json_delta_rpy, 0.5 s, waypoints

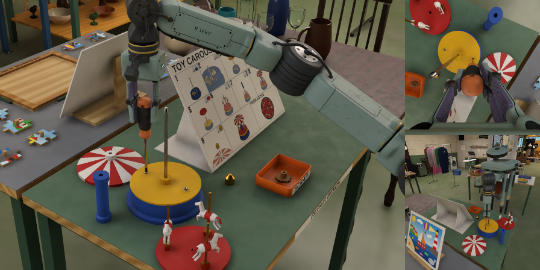R 781 299 223, -3 3 -100, 89 45 -2, 31. Base. Camera -20 1034 835, 55 -65 -52, -74 -67 4

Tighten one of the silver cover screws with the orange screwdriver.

{"arm": {"position": {"x": 2.9, "y": -0.2, "z": -2.1}, "rotation": {"roll": -0.2, "pitch": 0.0, "yaw": -65.8}, "grip": 0.19}}
